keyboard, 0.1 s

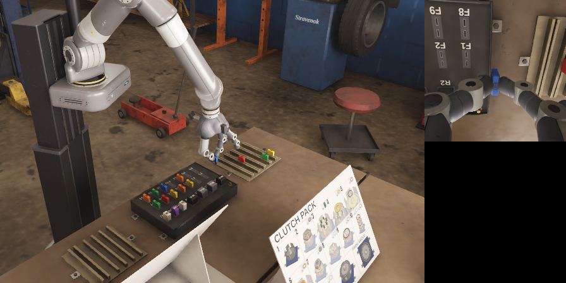R 23 859 1336, 8 99 8, 66 -11 74, 2, tips 0 -14 175, 30 97 175, 0 11 178, -30 98 175. Base. Camera 983, 1 52 86, 100 -2 0

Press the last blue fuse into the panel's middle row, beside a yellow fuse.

> a15 f1 s15 x2 ring 0 -2 0
